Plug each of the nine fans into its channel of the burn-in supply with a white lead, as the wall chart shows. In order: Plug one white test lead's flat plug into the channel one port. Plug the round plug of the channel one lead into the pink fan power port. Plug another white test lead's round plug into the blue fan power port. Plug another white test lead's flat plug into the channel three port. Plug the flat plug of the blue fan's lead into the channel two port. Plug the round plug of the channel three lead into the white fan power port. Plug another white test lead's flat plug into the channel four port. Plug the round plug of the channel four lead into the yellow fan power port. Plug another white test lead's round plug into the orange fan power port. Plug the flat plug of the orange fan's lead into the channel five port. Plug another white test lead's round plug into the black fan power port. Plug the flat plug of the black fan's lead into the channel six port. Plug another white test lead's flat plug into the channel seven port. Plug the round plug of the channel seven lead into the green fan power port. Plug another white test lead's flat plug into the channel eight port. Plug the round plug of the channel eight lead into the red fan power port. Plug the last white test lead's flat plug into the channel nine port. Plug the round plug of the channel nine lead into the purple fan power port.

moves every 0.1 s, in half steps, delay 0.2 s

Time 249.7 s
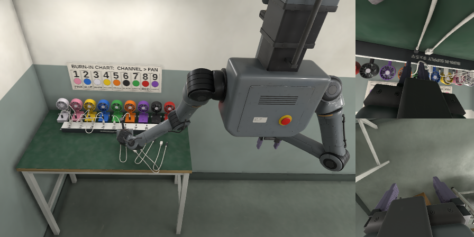C540 R646759506500600500600500505094e685701436 L434777549488555583401498487021e513702493

hold
hold
L502500482
L504500465
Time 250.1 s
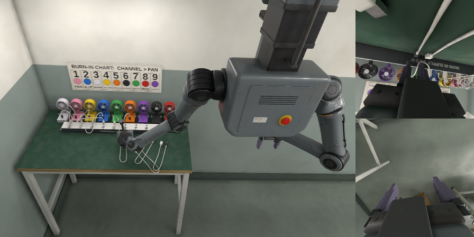C540 R646759506500600500600500505094e685701436 L434778549488555583401499485021e512703492

L506502464
L504504475
L502510487502502499500
L499518492
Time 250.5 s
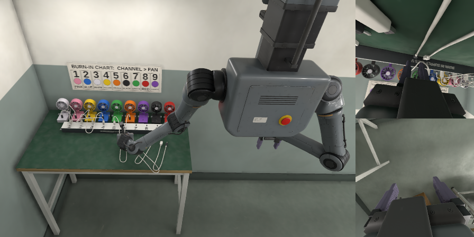C540 R646759506500600500600500505094e685701436 L435779543487555583401499485021e512703491

L499520496
L501520504
L498516518
L495508527
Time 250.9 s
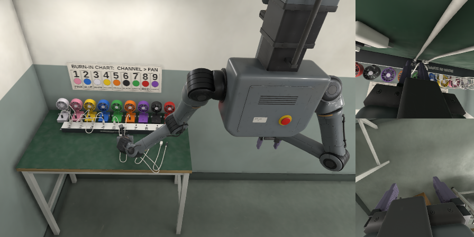C540 R646759506500600500600500505094e685701436 L435782541488554583401500486021e510704488

L494502532
L497502529
L499502515
hold
